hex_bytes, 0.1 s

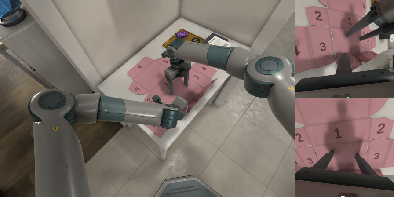R 105 722 446, 11 98 -17, 84 0 55, 90. L 95 695 318, 29 82 50, 55 -57 61, 0. Base. Camera 1539, -9 88 47, 99 10 0

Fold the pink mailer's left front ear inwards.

8008008008008008004AD82675F7888237EA7E2FFF800800800
